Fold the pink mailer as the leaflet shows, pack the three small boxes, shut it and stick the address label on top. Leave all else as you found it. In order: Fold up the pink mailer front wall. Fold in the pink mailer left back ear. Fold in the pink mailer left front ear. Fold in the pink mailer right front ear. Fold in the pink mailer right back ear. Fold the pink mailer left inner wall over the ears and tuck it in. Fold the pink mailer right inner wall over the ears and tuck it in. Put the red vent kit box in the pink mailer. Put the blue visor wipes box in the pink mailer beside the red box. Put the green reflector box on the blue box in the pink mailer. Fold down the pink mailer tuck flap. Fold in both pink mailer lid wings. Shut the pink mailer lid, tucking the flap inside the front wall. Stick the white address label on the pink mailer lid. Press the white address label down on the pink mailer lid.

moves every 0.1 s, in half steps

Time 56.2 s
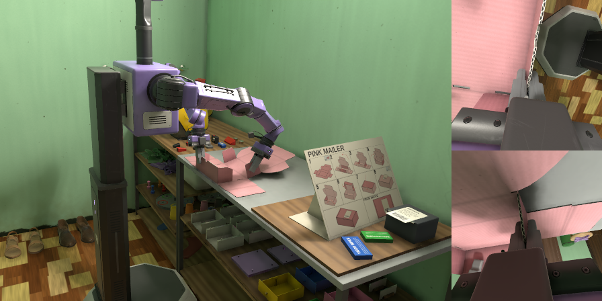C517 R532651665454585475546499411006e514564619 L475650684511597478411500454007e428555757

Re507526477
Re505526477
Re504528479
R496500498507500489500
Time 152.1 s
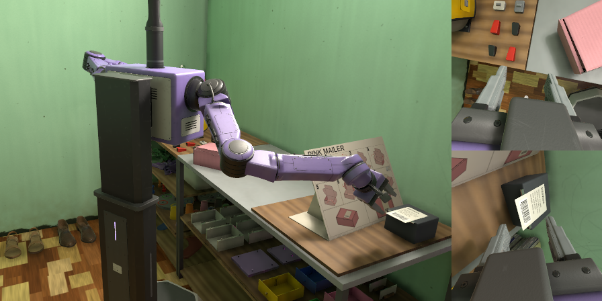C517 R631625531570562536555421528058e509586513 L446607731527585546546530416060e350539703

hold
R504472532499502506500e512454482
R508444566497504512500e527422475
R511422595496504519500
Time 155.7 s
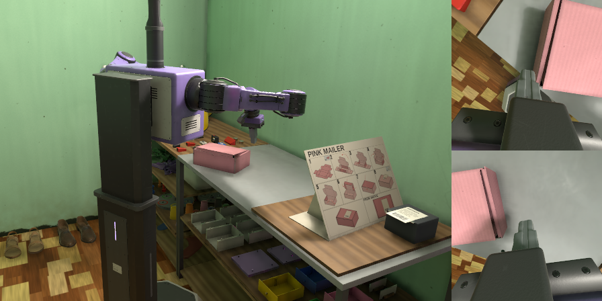C517 R534623681513598517588497453000e560559595 L463632718512597519586500449000e382540714

R445554508503506506500
R452548504502504504500 L502504498
R456544501502504504500e490526517
R470530501
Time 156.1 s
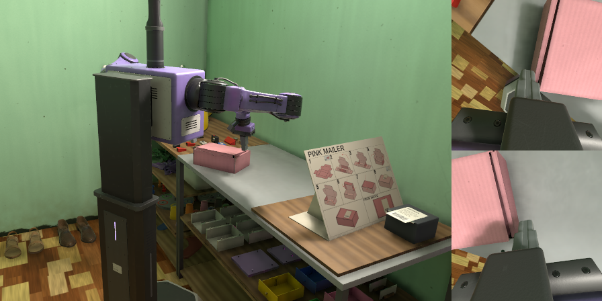C517 R525632683511598518586500450000e558563600 L464634718511598518586500449000e384541714

hold
hold
hold
R500500498
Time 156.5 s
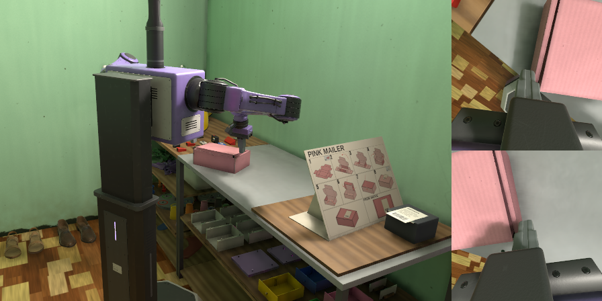C517 R523634683510598518586501449000e558564601 L464634718511598518586500449000e384541714

hold
hold
L498498498
hold
hold
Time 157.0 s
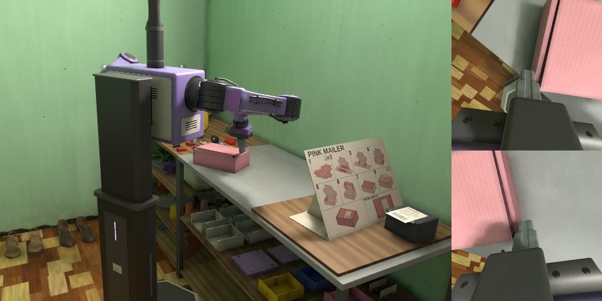C517 R523634683510598518586501449000e558564601 L464634717511598518586500449000e383541714

L498498498
hold
hold
L500500500
R496506500496500502500 L502508498494500503500
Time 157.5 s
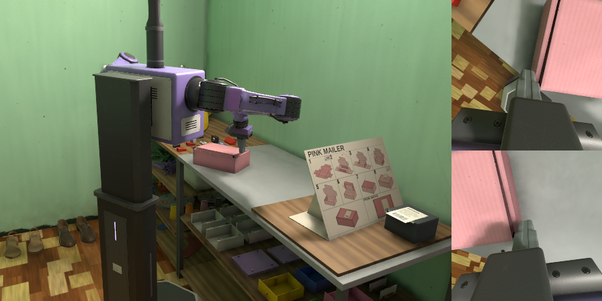C517 R523634683510598518586501449000e558564601 L463634717511598518586500449000e383541714

R488522501487500508500 L507524491485500510500
R480534502479500512500 L512534484477500513500
R478532505481500510500 L516532484481500510500
R481520506487500508500 L515520488489500505500
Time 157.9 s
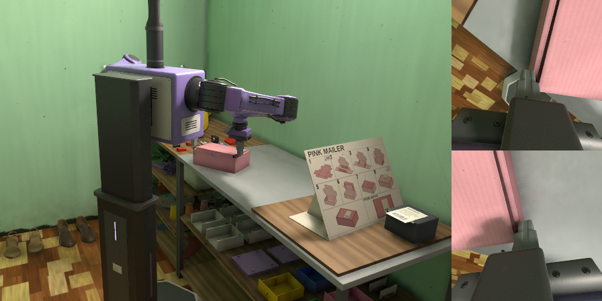C517 R520639683505599509586500449000e555566605 L465639715505600508586500450000e389543715

R483508506 L513508488494500503500
R487502506 L511502491
L507500493
R498498502 L504498498
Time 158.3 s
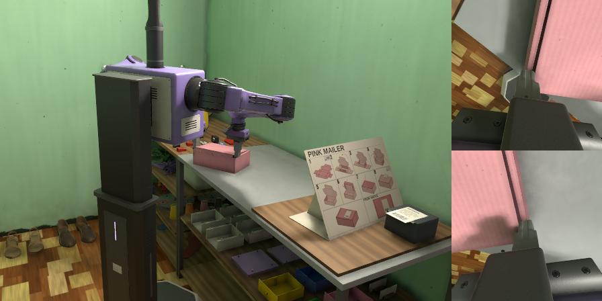C517 R518640684503600506586500449000e554566608 L467640714504600506586500450000e392544715

R500496502 L502496500
R498492500 L502492500
R498488500e502502498 L500488500e494500501
R498488500 L500488498
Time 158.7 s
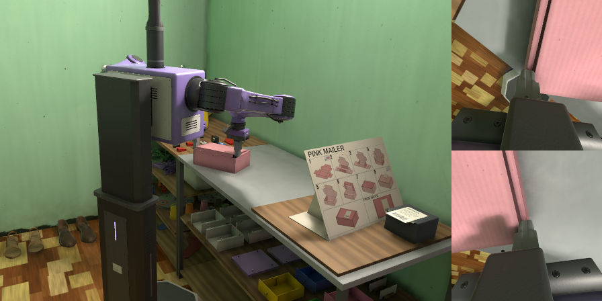C517 R518639684503600506586500449000e554566608 L467639714504600506586500450000e391544715

hold
hold
L502498500
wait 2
R513500492506500501500 L487500508503502494500
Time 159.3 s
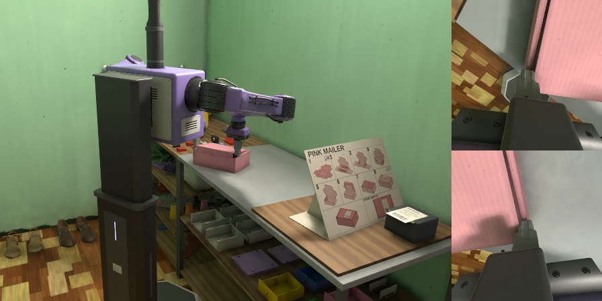C517 R518638684503600506586500449000e554566608 L467638714504600506586500450000e391544715

R524504485514500502500 L476502515506502485500
R530514484532498502500 L472514519515504470500
R523526491549494502500 L480526516521506457500e403536495
R514536498561492503500 L491538511528508448500
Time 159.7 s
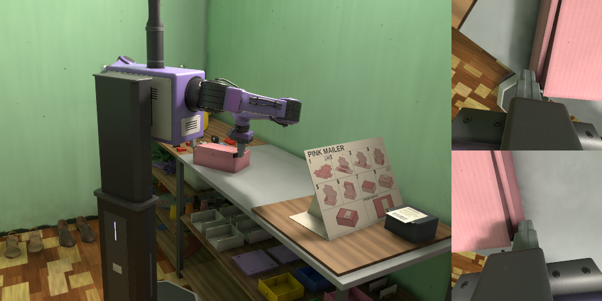C517 R522640682502597522587509451000e558568597 L463640717519597513584491447000e380546714

R507540505563490501500 L501540506530510444500
R497534508552490500500e503538425 L508534501525510453500
R491526509540490499500 L511524495518510466500
R487514510 L515514494512506481500
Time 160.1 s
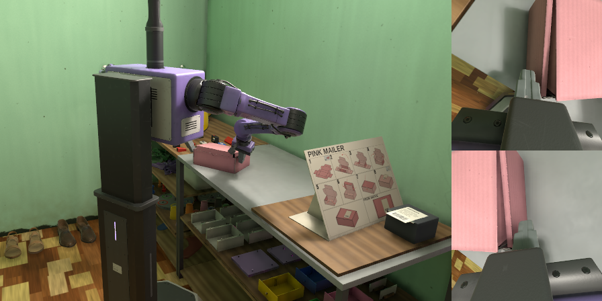C517 R522646683500585552589524462000e559574583 L464646717546585525576476440000e367556712

R487508510510498501500 L515506492
L511502495
R496498504498500502500 L506498499498500500500
R501486508489500507500 L507488505487500508500
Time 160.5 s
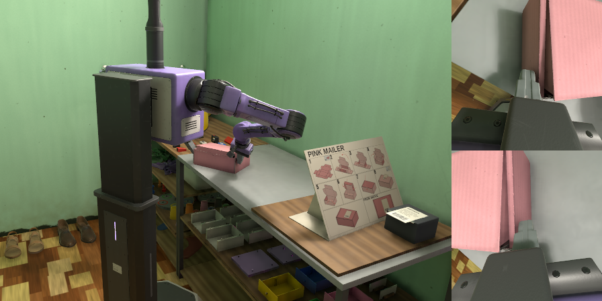C517 R521647684499583556590526464000e559576583 L466647717550583526575475439000e367558712

R506472513477500513500 L509474511476500515500
R508462521468500518500 L514462518468500518500
R511458525464500522500 L515458522466500520500
R511458527464500522500 L517458526464500520500
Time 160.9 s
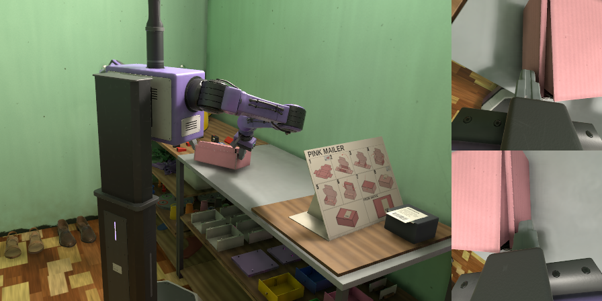C517 R523642687491590542587527459000e559571590 L467642719541590513578473443000e373548714

R511458527466500522500 L517458526464500520500
R513460529466498522500e485484560 L519460528464500518500
R514462531464500522500e479486565 L521462528464500518500
R516466534464500522500e472490574 L522466530464500518500
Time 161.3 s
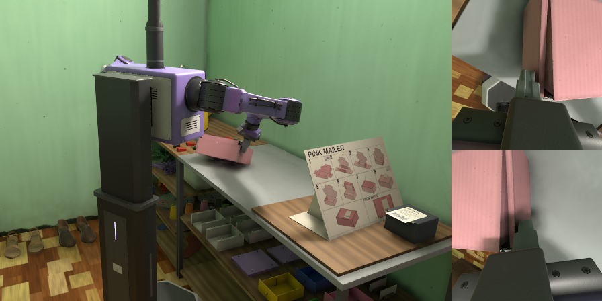C517 R526635692479595522583529453000e557567600 L470635724529595493581471450000e380545714

R516468534464500522500e465488583 L522468532464500520500
R517470538464500522500e456490586 L524472533464500520500
R517472538464500520500 L524474533464500520500
R519476540466500520500 L524478533464500518500
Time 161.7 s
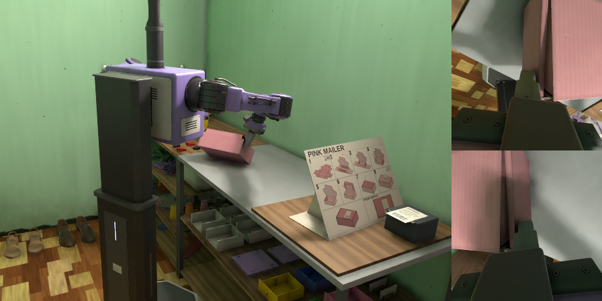C517 R529631698467594501579529446000e550565615 L474630730517595472585472456000e393547715

R519478538468500520500 L524480533466500518500
R511484527478500515500 L519486524475500511500
hold
L506496501496500500500
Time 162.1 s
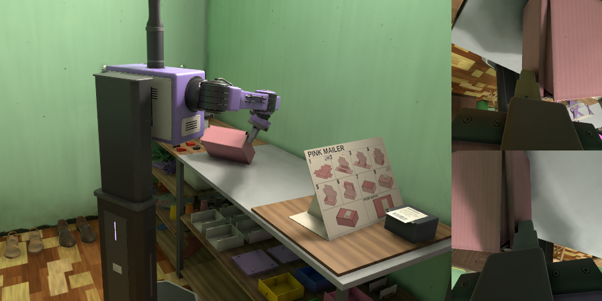C517 R532628703458590487577527442000e538565629 L477628735509590457587472460000e406552713

hold
L502498498
hold
hold
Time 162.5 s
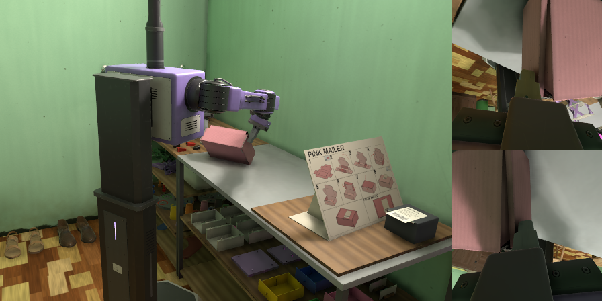C517 R532628703459590487577527442000e538565629 L477628735509590457587472460000e407553713

hold
R489504489511500495500 L494504487511500493500
R481510478523500487500 L487510473523500487500
R476516465532500482500e587502399 L479516462532500482500e401464517
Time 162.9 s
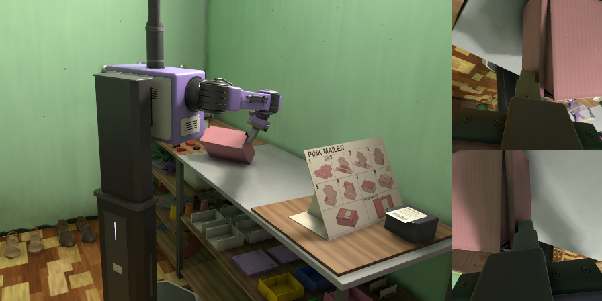C517 R531629702462592492578527444000e544564624 L476629734512592462587472459000e401550714

R473520459538500479500 L477522458538500478500e396468508
R473524459540500479500 L479526458539500475500e404478503
R473528461542498479500 L479530458539500475500
R473532461542498479500 L479532458539500475500
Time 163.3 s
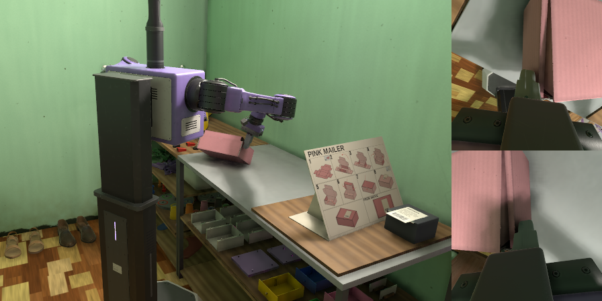C517 R527633694475596514582529450000e555565605 L472633727524596485583471452000e385545715

R476536463542498479500 L479534462539500475500
R476540467542500477500 L482538464539502475500e459492495
R478542470542500477500e512528434 L482542466539502475500e463512496
R481540474538500479500 L486540469538502478500
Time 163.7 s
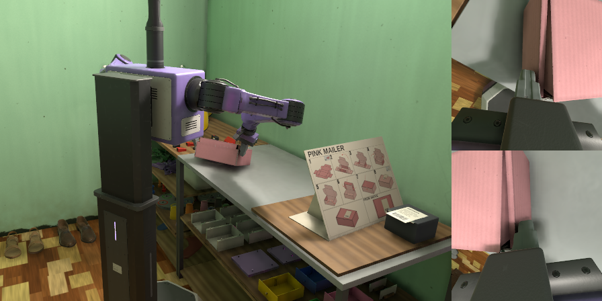C517 R523640688489592538586528458000e560568592 L468640721538592508579472445000e376544714

R486534480530498484500 L489534475530502480500
R488526485525498487500 L494526485524500483500
R491524491521498490500 L497524490521500488500
R497516492515500492500 L494514497517500490500
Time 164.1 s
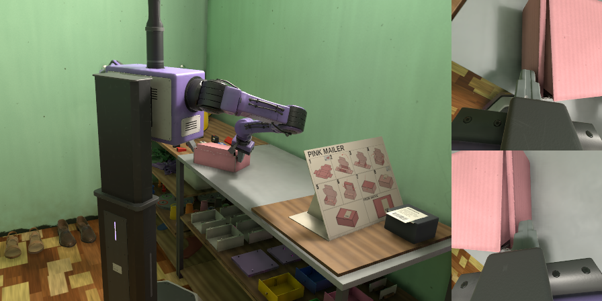C517 R521646685497585553589526463000e560572585 L466646717548585523576474440000e371551713

R507502491505500495500 L486502504509500495500
R513480490490504497500 L481478510504498502500
R513452492473508497500 L477450513503494510500
R502434498461510496500 L477428511506494517500
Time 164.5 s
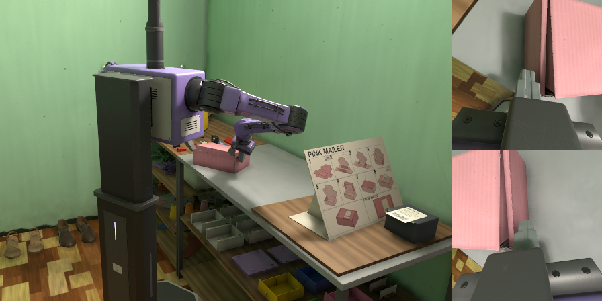C517 R523643683500586551589523461000e560571585 L463643718548583527576476440000e367551712

R487428506455510495500e493458577 L475418511508498521500
R464440518459508495500 L469420514513506523510
R439458533467506494500 L464424520517516524507
R417476548473504495500e452484622 L459430525521524526508
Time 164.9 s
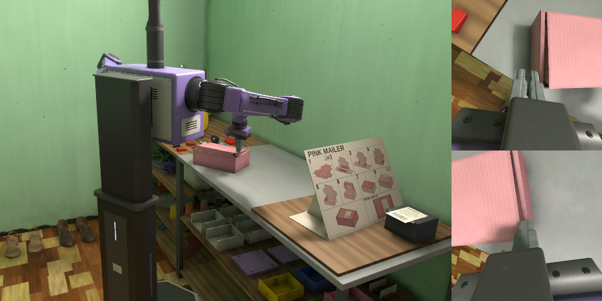C517 R518633686505596529587510452000e558564600 L458628720538587532577490436004e364541710

R404488555479504494500e438492624 L457432527525530527500
R406498555483504496500e433494613 L457434527525532527516
R421508545487502495500e438502588 L457434527525534527500
R445518531492502497500 L457434527525534527515
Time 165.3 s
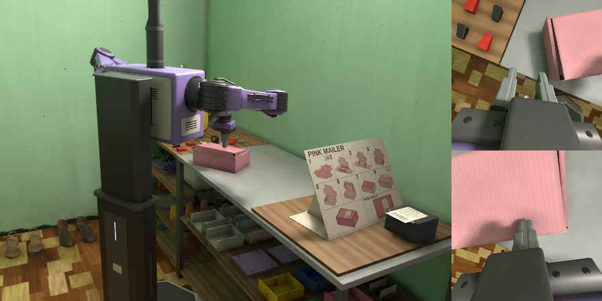C517 R502632695508598517586502449000e547563620 L451617724532587539563511423032e357535706

R470528516 L457434527527534527500
R489530505 L464444522523528522513
L480466514514516515500
L491488507505506507500
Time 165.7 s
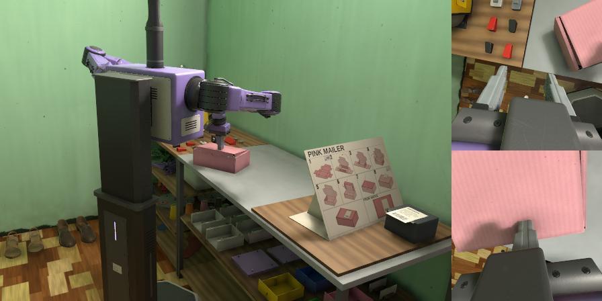C517 R498636697509598515586500449000e543565624 L445607728528585545546529416060e350534702

hold
hold
hold
hold
R500504500
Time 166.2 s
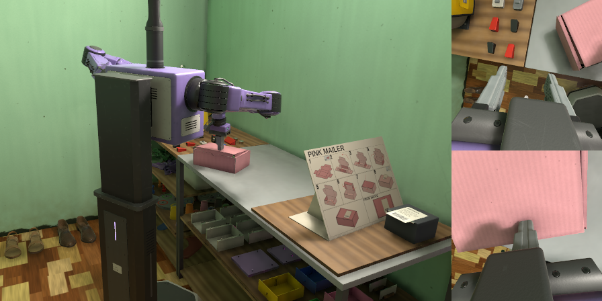C517 R498636697509598516586501449000e543565624 L444607728527585545546530416060e350534702

R500508500
R500512500
R500514502
R500514502
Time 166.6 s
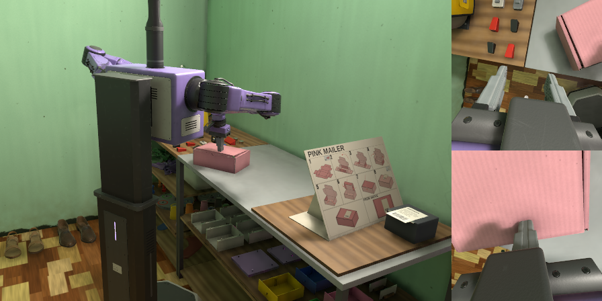C517 R498638697509598516586501449000e543566624 L444607728527585545546530416060e350534702

R500516500
R502516500
R502516500
R502512500
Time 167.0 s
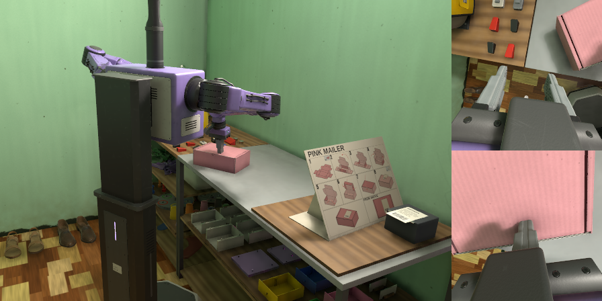C517 R498641697509598516586501449000e543567624 L444607728527585545546530416060e350534702

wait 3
R500504500
R500502500
R500476500e504494498
R504444498e510476497
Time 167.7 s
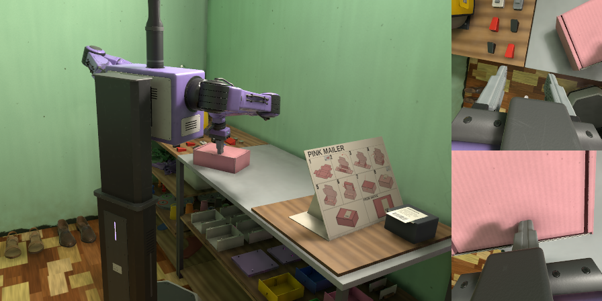C517 R498641697509598516586501449000e543567624 L444607728527585545546530416060e350534702

R516422486500498500500e524460483
R535420470e537456468
R557428451500498498500e550458444
R573432437500498498500e556466425
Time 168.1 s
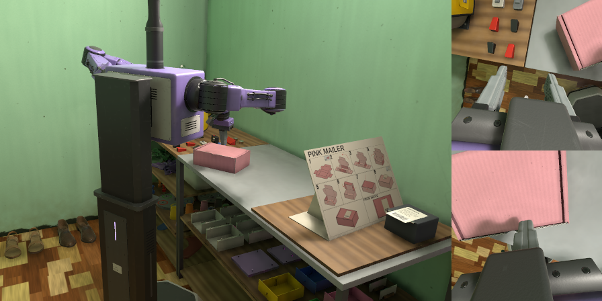C517 R503627693509598516586500450000e549560619 L444607728527585545546530416060e350534702

R586434424498496496500e560464407 L502498500e500506502
R595432416498494496500e558464395 Le496504500
R600430410498494496500e553466381
R604428407498494496500e542470372
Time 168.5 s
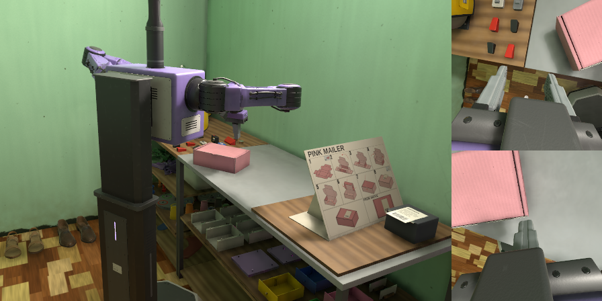C517 R519615679510598516588499452000e559554600 L445607728527585545546530416060e350534702

R606430405497494494500e533476367
R606432403497494494500
R608432403497492494500
R607436401497492494510
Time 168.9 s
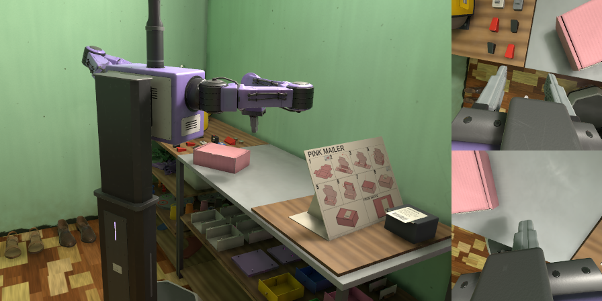C517 R537603662512598516590496456000e563550576 L445607728527585545546530416060e350534702

R609438399497490494507
R609442399497490494500
R611444399495488495506
R611446397495488495509
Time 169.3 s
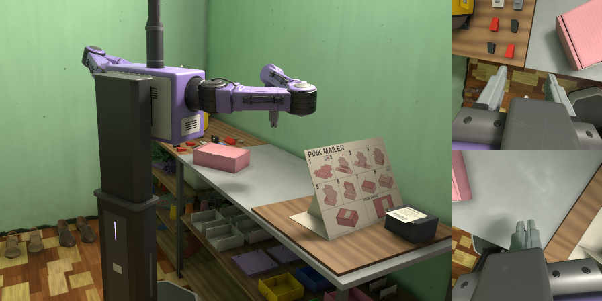C517 R556592645515598516592493462010e560549554 L445607728527585545546530416060e350534702

R611450395495488493500
R611456395497488492505
R610462393495486493500
R612466390495484493505
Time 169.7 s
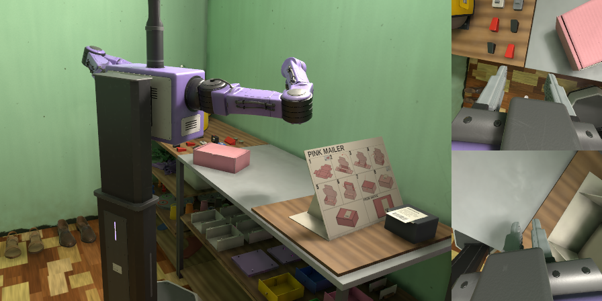C517 R575584626517597516594488469018e553552538 L444607728527585545546530416060e350534702

R612472386495482493500
R612478386495482493505e464512450
R611484384495482493500
R609492383495480491506
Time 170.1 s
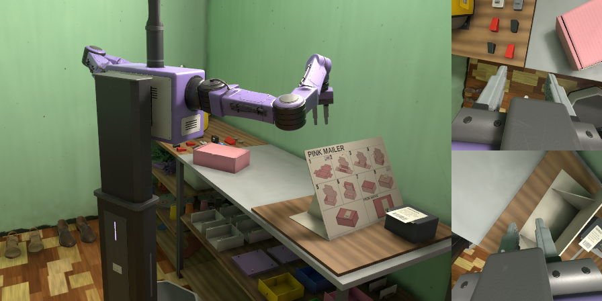C517 R594580607519597516597484480028e546554529 L445606728527585545546530416060e350534702

R607502381495478491500
R605510379495478489506
R603522377496476486500
R601532378496476482507
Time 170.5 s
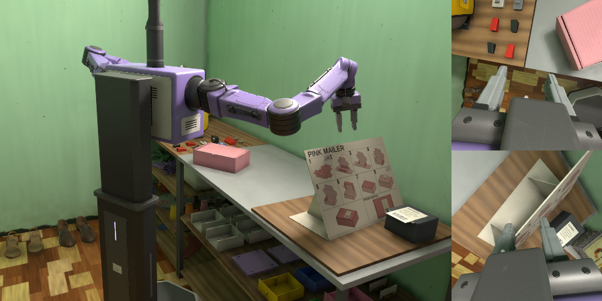C517 R613581586523596516597478494040e542557524 L445607728527585545546530416060e350534702

R595546378498474480500
R587556379499474476507
R579570380501472470500
R569582381502472464504
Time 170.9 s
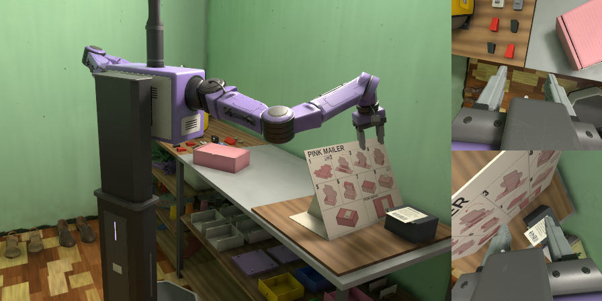C517 R628590565532592521593465509054e537563521 L445607728527585545546530416060e350534702

R555594385501472460500
R543600388503474455500
R526604396502476451500
R513606402504480449500
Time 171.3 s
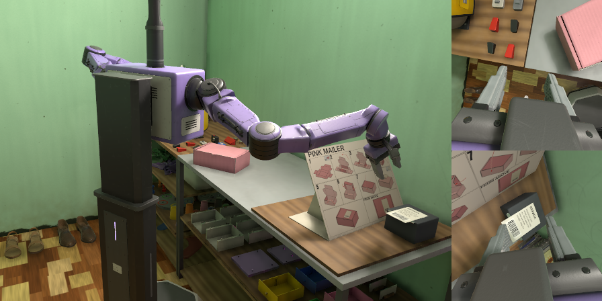C517 R637607545550581529579443523058e527575517 L445607728527585545546530416060e350534702

R496596416503484453500
R486582429504488461500e435586512
R479562444501490470500
R479548456501494476500e457548509
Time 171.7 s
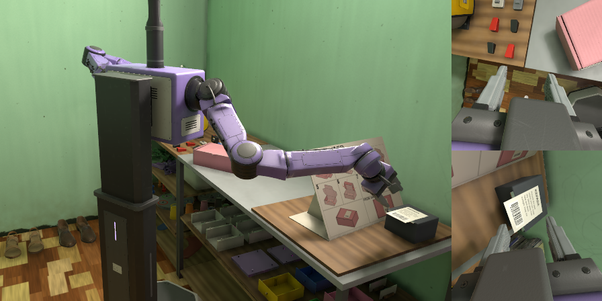C517 R635622532566566536560425528058e515590518 L445607728527585545546530416060e350534702

R485528474
hold
hold
R500500500500500500500
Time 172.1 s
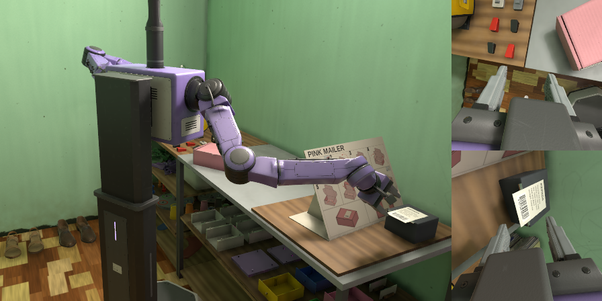C517 R633625529569562537555421529058e512593519 L445607728527585545546530416060e350534702

hold
R502502502
R511520507e512490497
R524540513e524480497
R532552516e534478500
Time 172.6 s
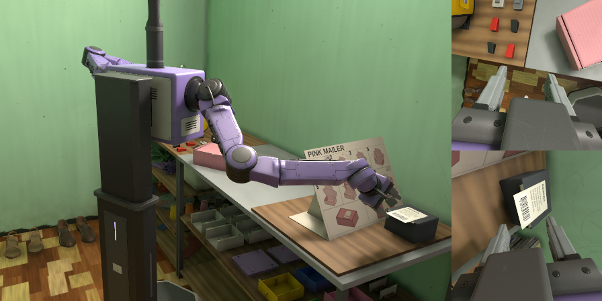C517 R635628530569562537555421528058e513591518 L444607728527585545546530416060e350534702

R534548516e537488510
R534534518
R535518520
R537508520
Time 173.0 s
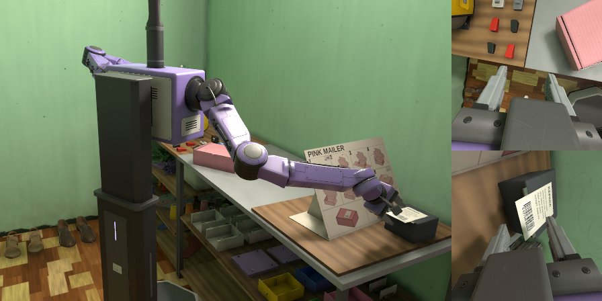C517 R641635533569562537555421528058e520590521 L445607728527585545546530416060e350534702

R534502518
R524500513
R511500507
hold
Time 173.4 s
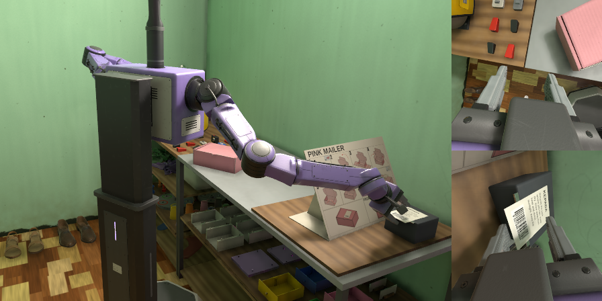C517 R646636536569562537555422529058e525589523 L445607728527585545546530416060e350534702

hold
R500500500500500500460
R500500500500500500460
R500500500500500500460
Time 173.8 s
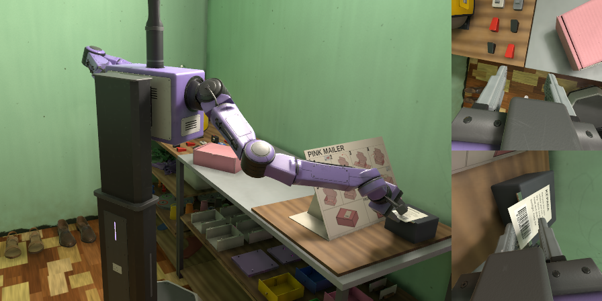C517 R645636535569563537556422529019e525589522 L444607728527585545546530416060e350534702

R509496505500500498480
R504504502500500500500
R498500498
hold
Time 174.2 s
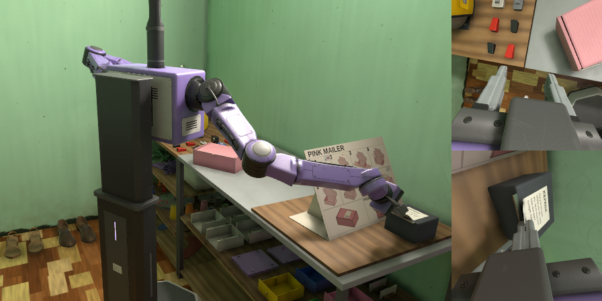C517 R646636536569562537555422529000e525589523 L445607728527585545546530416060e350534702

hold
hold
hold
R502496500
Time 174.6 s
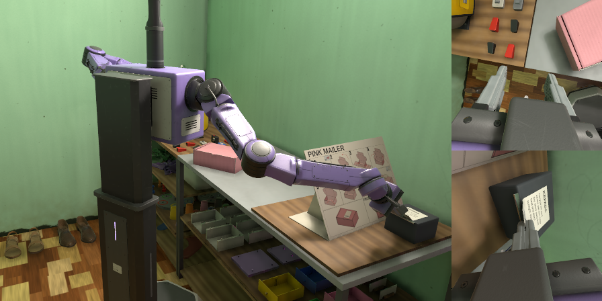C517 R646636536569562537555422529000e525589523 L445607728527585545546530416060e350534702

R504482502
R509466505
R513452507e507484493
R513446509
